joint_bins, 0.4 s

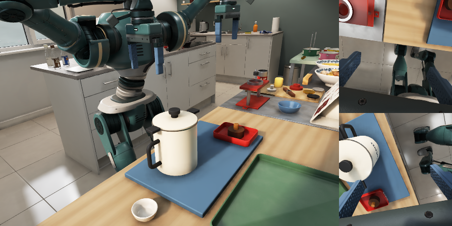R joints 129 51 -103 125 -60 92 -16, 328 -181 286, -1 -1 -100, -100 6 1, 110. L joints -21 129 45 119 130 -87 50, 341 239 327, 0 0 -100, 0 -100 0, 110. Torso joints 426. Base. Camera 857 -612 424, -66 64 -39, 71 70 -6

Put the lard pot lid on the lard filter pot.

done
